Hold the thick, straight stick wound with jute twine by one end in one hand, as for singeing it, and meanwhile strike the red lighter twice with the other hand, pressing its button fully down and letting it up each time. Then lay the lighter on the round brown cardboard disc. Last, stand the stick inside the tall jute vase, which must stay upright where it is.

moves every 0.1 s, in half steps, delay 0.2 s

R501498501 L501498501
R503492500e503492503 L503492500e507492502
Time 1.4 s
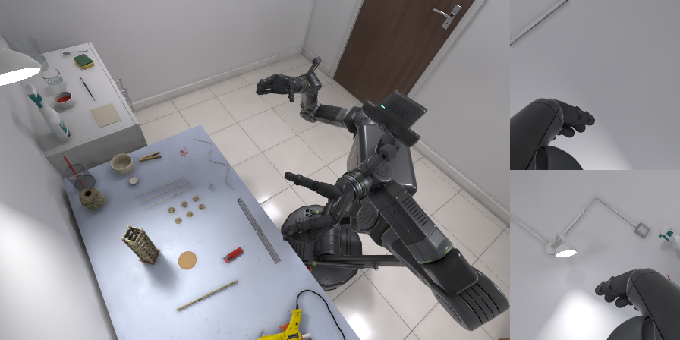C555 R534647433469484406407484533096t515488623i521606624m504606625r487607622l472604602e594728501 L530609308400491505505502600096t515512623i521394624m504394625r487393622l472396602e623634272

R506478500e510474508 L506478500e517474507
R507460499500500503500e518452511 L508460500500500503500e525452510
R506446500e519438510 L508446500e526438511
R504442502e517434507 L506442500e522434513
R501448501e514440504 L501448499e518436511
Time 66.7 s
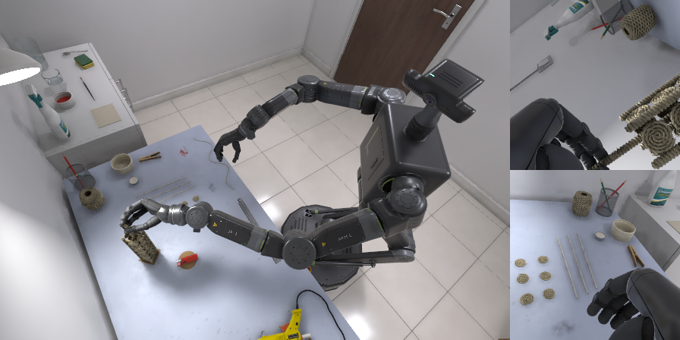C555 R493719412497594465400500509040t515519624i521574625m503574625r487575621l472577609e576680483 L424694325419512442557492419003t515463624i520446626m504446625r488451621l472450609e551687311

L503522500t498490497i500508497m500501500r500501500
L504514502t499497499i500503499
L504504502t500501500i500499500m500499500r500499500l500499500
Lt500501500l500498500
Lt500501500i500498500m500498500r500498500l500497500
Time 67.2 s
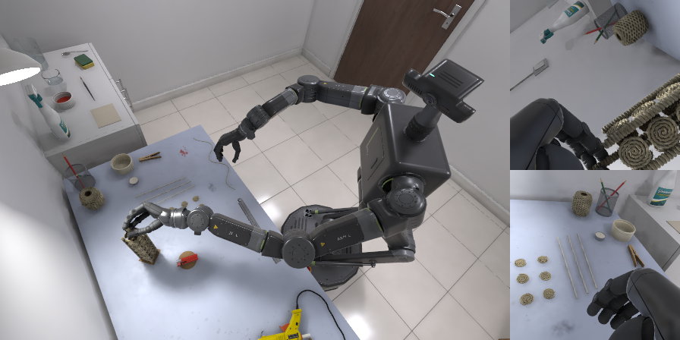C555 R493719412497594465400500509040t515519624i521574625m503574625r487575621l472577609e576680483 L424700325420512442557492419005t515465625i520445626m504445625r487451622l472450609e552690313

Lt500502500i500498500m500497500r500497500l500497500
Lt500505500i500493500m500494500r500493500l500495500
Lt500510500i500487500m500489500r500483500l500484500
Li500489499m500489500l500486500
Lr500489500
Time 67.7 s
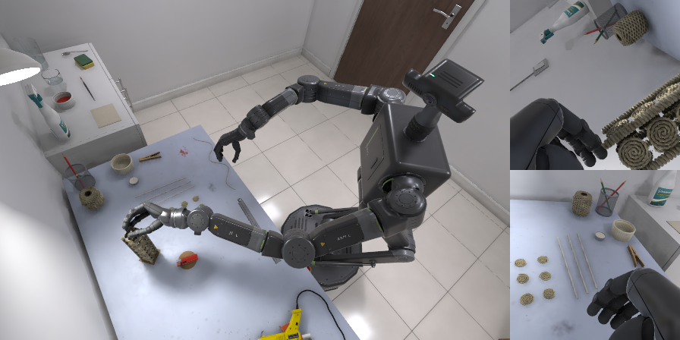C555 R493719412497594465400500509040t515519624i521574625m503574625r487575621l472577609e576680483 L424700325420512442557492419018t515471625i520437626m504438625r487442621l472442609e552690313

Lr500495500l501493500
Li501499500
Ll500497500
hold
hold
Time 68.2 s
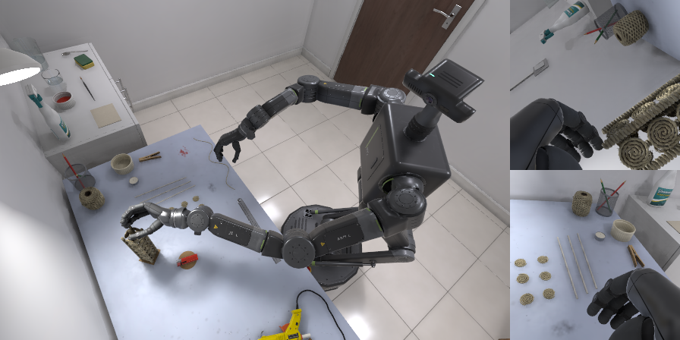C555 R493719412497594465400500509040t515519624i521574625m503574625r487575621l472577609e576680483 L424700325419512442557492419031t515476625i521431625m504431625r487430621l472428609e552690313

hold
hold
L503494500
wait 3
L501478501t500502500i500497500m500497500r500497500l500497500
L504462502t500507500i500493500m500492500r500492500l500492500
L508450500
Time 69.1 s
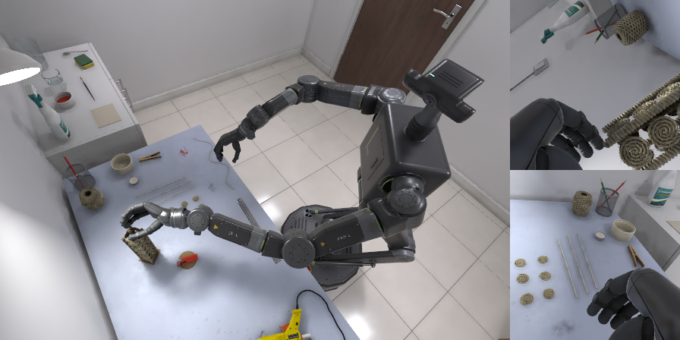C555 R493719412497594465400500509040t515519624i521574625m503574625r487575621l472577609e576680483 L424699325420512442557492419031t515477625i521430625m504430625r487430621l472428609e552689312

L517456501
L538458503e512494457
L561466505e527508441
L583466503
L592464504
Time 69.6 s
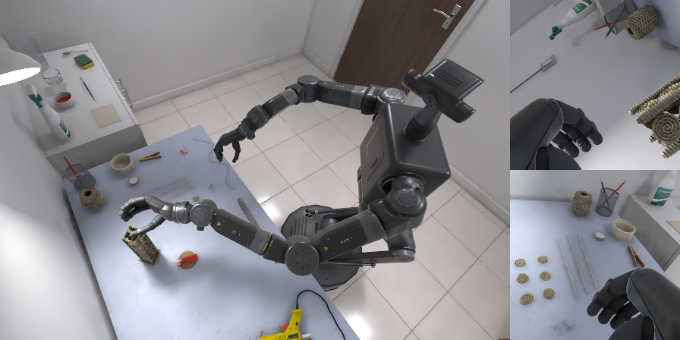C555 R493719412497594465400500509040t515519624i521574625m503574625r487575621l472577609e576680483 L431688325419512442557491419045t515483625i521424625m504423625r487422621l472420609e554687303

L586468506
L569474505
L541484504
hold
hold
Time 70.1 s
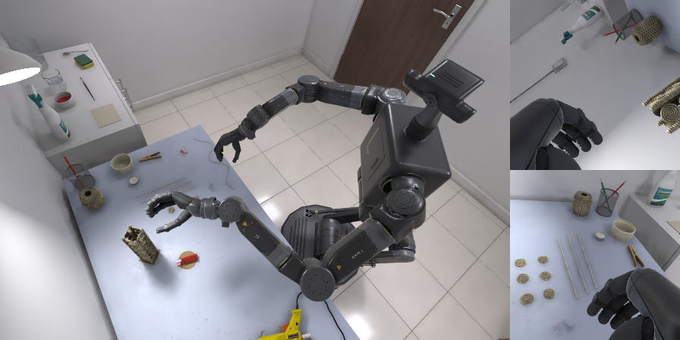C555 R493719412497594465400500509040t515519624i521574625m503574625r487575621l472577609e576680483 L449682326419512442557492418045t515483625i521424625m504423625r487422621l472420609e562689290

L501496501
hold
hold
hold
hold
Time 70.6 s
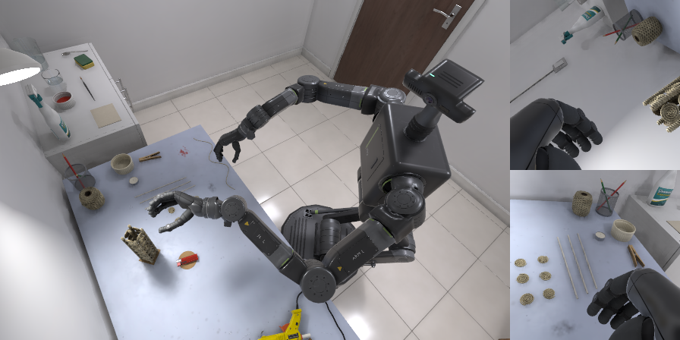C555 R493719411497594465400500509040t515519624i521574625m503574625r487575621l472577609e576680482 L449682326419512442557492419045t515483625i521424625m504423625r487422621l472420609e562689290

hold
hold
hold
hold
hold
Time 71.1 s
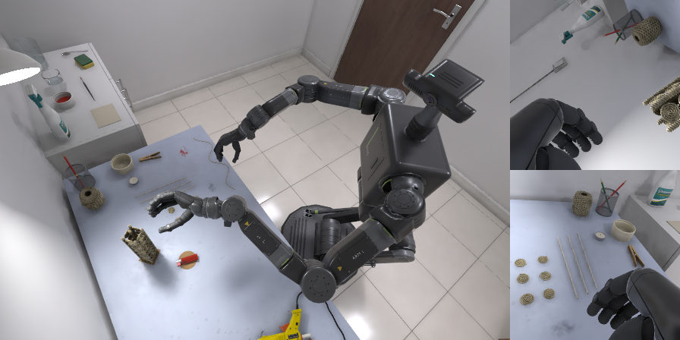C555 R493719411497594465400500509040t515519624i521574625m503574625r487575621l472577609e576680482 L449682326420512442557492419045t515483625i521424625m504423625r487422621l472420609e562689290

done
